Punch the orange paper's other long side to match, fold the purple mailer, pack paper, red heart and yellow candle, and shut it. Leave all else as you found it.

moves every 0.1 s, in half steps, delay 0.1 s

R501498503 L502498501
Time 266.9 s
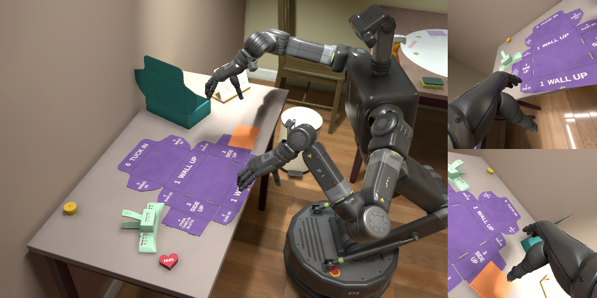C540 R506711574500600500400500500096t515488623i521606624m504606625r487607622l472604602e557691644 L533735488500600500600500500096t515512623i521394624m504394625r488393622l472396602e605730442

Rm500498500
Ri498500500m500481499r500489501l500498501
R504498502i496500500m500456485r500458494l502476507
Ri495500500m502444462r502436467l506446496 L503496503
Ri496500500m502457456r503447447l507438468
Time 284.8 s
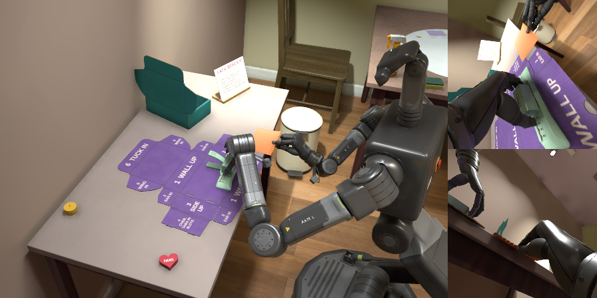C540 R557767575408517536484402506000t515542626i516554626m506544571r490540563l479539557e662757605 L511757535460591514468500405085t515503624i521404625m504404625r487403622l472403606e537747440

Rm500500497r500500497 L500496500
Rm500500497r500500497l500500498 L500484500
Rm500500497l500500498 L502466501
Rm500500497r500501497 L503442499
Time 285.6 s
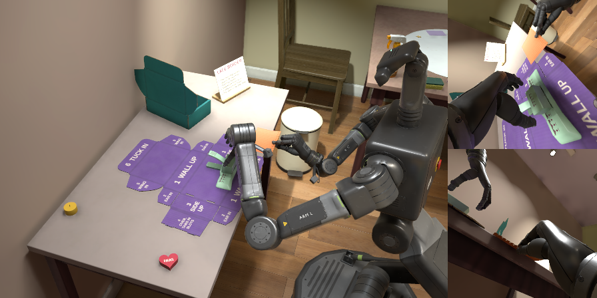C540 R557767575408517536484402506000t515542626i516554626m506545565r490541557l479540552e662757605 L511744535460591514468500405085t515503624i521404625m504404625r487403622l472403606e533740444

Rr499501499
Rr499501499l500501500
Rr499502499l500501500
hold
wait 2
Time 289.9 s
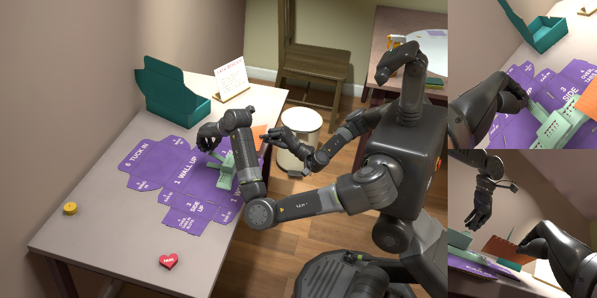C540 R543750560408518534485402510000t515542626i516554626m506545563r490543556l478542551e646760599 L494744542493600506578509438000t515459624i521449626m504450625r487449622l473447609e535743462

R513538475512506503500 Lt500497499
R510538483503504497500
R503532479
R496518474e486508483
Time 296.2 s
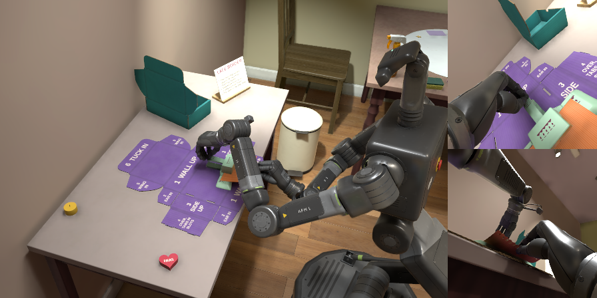C540 R530759528410518539487402516000t515542626i516554626m506545563r490543556l478542551e628770567 L493752542492599506578510438000t514453622i521447627m504448626r487449622l473447609e537747460

R505498498 L507454499
R503498484 L507460499
R500496467 L505468498
R492496446e476498456 L503480499
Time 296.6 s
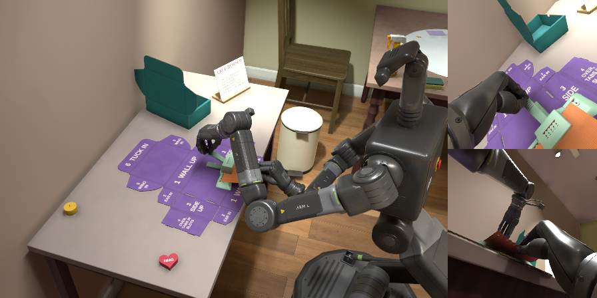C540 R531759525410518539487402516000t515542626i516554626m506545563r490543556l478542551e627771565 L494745542493600506578509438000t514456623i521448626m504450625r487449622l473447609e536744462

R484496438e469494447
R480498447
R482500468 L504498502
R491500487
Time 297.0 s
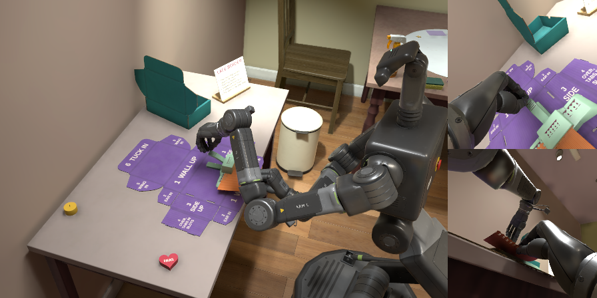C540 R527759515410518539487402516000t515542626i516554626m506545563r490543556l478542551e622770556 L494744541493600506578509438000t514456623i521448626m504450625r487449622l473447609e535743462

R497498497
Lt501499500i500504498m500501499
hold
Lt501499500i500503499
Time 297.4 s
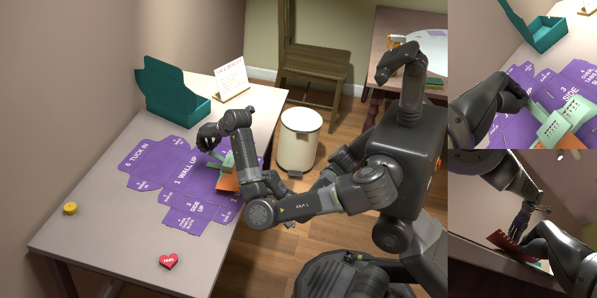C540 R526759515410518539487402516000t515542626i516554626m506545563r490543556l478542551e622770555 L494744542493600506578509438000t514456623i522448626m504450625r487449622l473447609e535743463

hold
hold
L504496502t501499499
hold
hold
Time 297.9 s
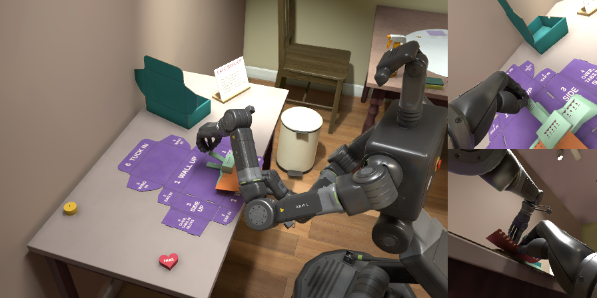C540 R526759515410518539487402516000t515542626i516554626m506545563r490543556l478542551e622770555 L494744542493600506578509438000t514457623i522448626m504450625r487449622l473447609e535743463

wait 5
R504498502 Lt501499500
R506498505500498500500
hold
hold
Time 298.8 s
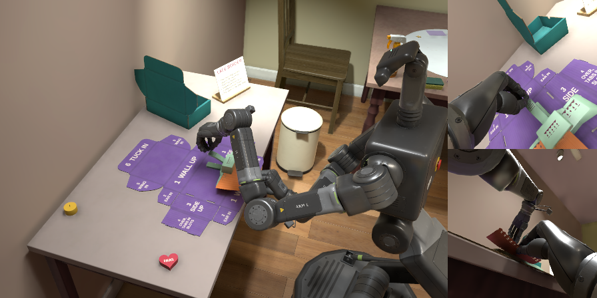C540 R527759516409518538487402516000t515542626i516554626m506545563r490543556l478542551e622770556 L494744542493600506578509438000t514457623i522448626m504450625r487449622l473447609e535743463

hold
hold
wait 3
Lt500499499i500502499
hold
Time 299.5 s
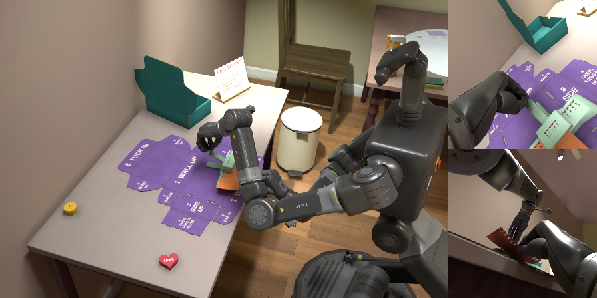C540 R527759516409518538487402516000t515542626i516554626m506545563r490543556l478542551e622770556 L494744542493600506578509438000t514457623i522448626m504450625r487449622l473447609e535743463

hold
Lm500501500
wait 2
R501498503500502500500
hold
R503498503
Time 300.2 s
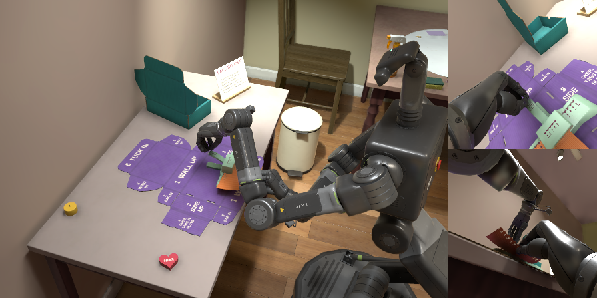C540 R527759516410518539487402516000t515542626i516554626m506545563r490543556l478542551e622770556 L494744542493600506578509438000t514457623i522448626m504450625r487449622l473447609e535743463

hold
Lt501499500i499503499
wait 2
R499498497
R497498492
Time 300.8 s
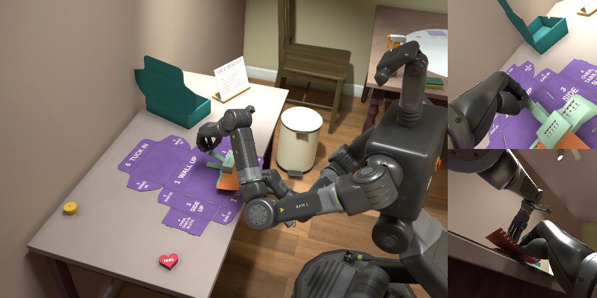C540 R527759516410518539487402516000t515542626i516553626m506545563r490543556l478542551e622770556 L494744542493600506578509438000t514457623i521448626m504450625r487449622l473447609e535743463

R497496492499502502500
hold
hold
hold
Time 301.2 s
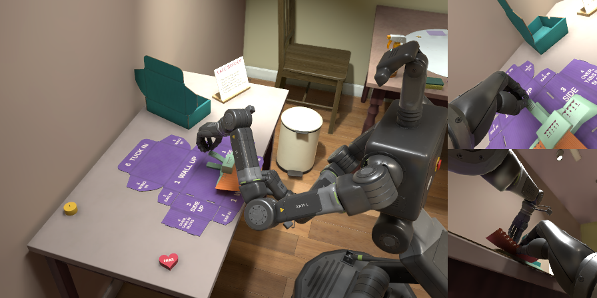C540 R526759515410518540488402516000t515542626i516553626m506545563r490543556l478542551e621770554 L494744542493600506578509438000t514457623i521448626m504450625r487449622l473447609e535743463

hold
Li500502499
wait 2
R502498501 L502508501
R499498502 L502520501
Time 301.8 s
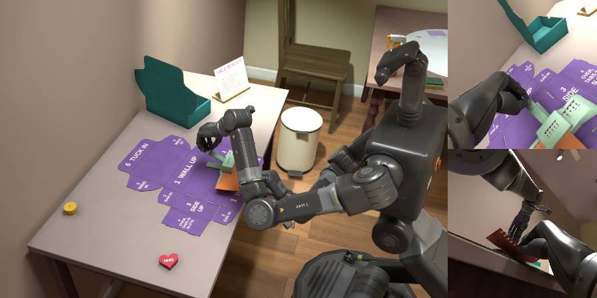C540 R526759515410518540488402516000t515542626i516553626m506545563r490543556l478542551e622770554 L494744542493600506578509438000t514457623i522448626m504450625r487449622l473447609e535743463

L502528501
R497498501 L500526500
R499498502 L502528501
R497498503 L503534499t501497499i500504499
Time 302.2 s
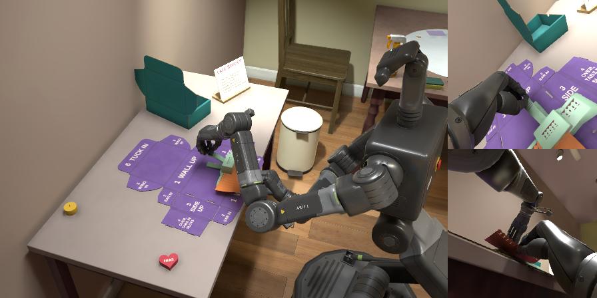C540 R526759515410518540488402516000t515542626i516553626m506545563r490543556l478542551e621769554 L493748542492600506578510438000t514457623i522448626m504450625r487449622l473447609e537745461

L503536499t501495499i499506498m500503499
L502544501
L502550501e508516488
R501500503 L499550502t502496500e508516488
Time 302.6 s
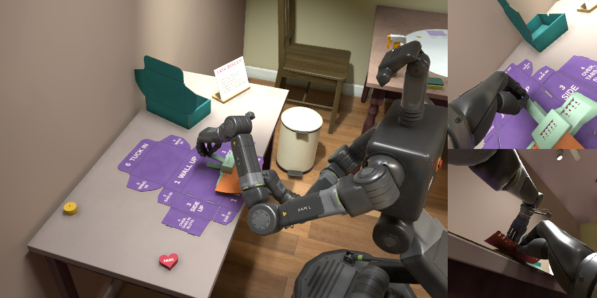C540 R525759515410518540488402516000t515542626i516553626m506545563r490543556l478542551e621769554 L493752542492599506578510438000t513454622i522448626m503449626r487449622l473447609e538748460

L502526501t502497500i499507498e503508493
R504498500 L504522500
R504498500 L504504500t502499500
R504498500 L504484500t502502501i499507497m501503498
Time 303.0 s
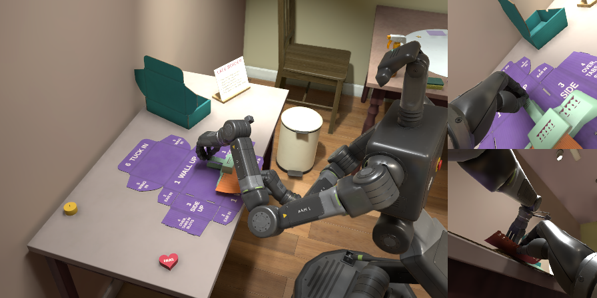C540 R526759515410518540488402516000t515542626i516553626m506545563r490543556l478542551e621770554 L493753542492599507578511438000t513451622i522446627m503448626r487449622l473447609e538748460

R504498500 L506464501
R505496502 L509454500t502500500i499507497
R512496512 L507458499t502498499i499508497m501504498
R521498527 L504468500t502497499
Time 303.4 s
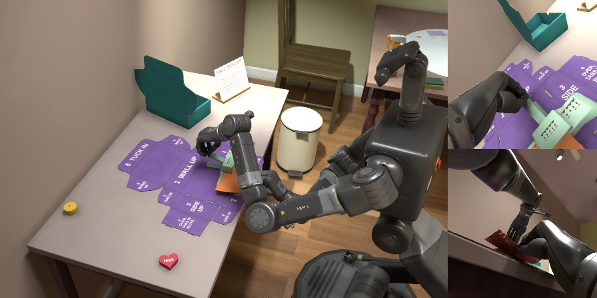C540 R526759515410518540488402516000t515542626i516553626m506545563r490543556l478542551e622770555 L494747542493600506578509438000t514454623i522447626m504449626r487449622l473447609e535744462

R525498546 L502480501i499507498
R527498561 Lm500503499
R527498571e529496568
R528498574500500500500
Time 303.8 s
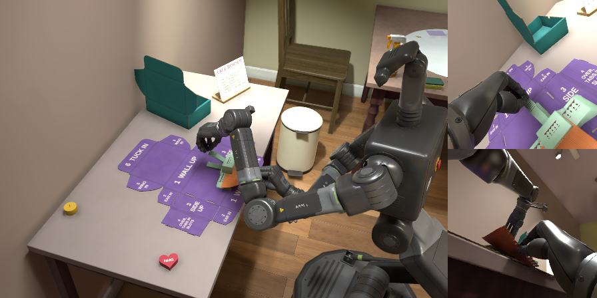C540 R530759524410518539487402516000t515542626i516553626m506545563r490543556l478542551e627771565 L494744542493600506578509438000t514454623i522448626m504449626r487449622l473447609e535743462

R526498573 Lt501501500i499504499m500501499
R523500570 Li500503499
R515498555
R506498540
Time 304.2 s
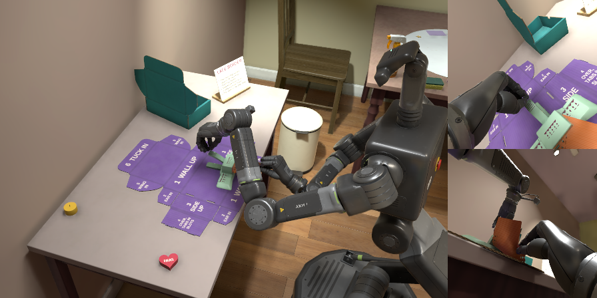C540 R535759538410518539487402516000t515542626i516553626m506545563r490543556l478542551e633770576 L494744542493600506578509438000t514456623i522448626m504449625r487449622l473447609e535743462

R501498518 Lt501500500
hold
R502498501
hold
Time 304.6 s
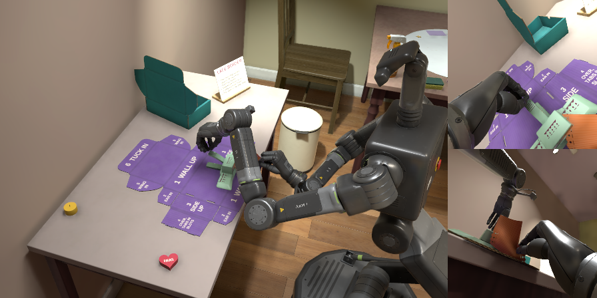C540 R535759541410518539487402516000t515542626i516553626m506545563r490543556l478542551e634769578 L494744542493600506578509438000t514456623i522448626m504449625r487449622l473447609e535743462

R502498501
hold
Lt501501500
Li500502499
R503498499
R503498488
R505498474
R507498459
R508498453e486506472
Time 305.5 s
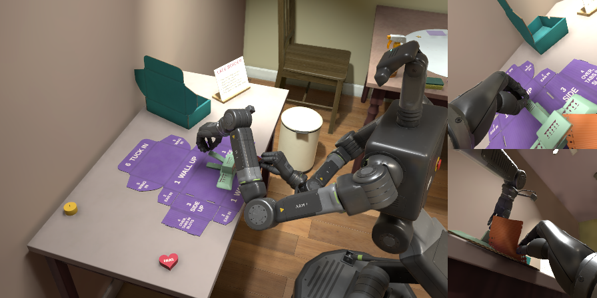C540 R535759538410518539487402516000t515542626i516553626m506545563r490543556l478542551e633770575 L494744542493600506578509438000t514456622i522448626m504450625r487449622l473447609e535743462

R503498451e480504467
R495498452
R487498452 Lt500501500
R482498452
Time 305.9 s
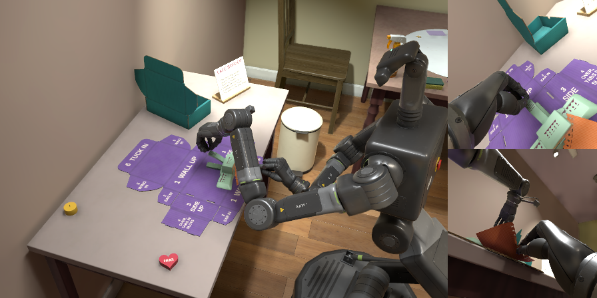C540 R535759529410518540487402516000t515542626i516553626m506545563r490543556l478542551e629771568 L494744542493600506578509438000t514456622i522448626m504450625r487449622l473447609e535743462

R482498457
R484498462
R489498475
hold
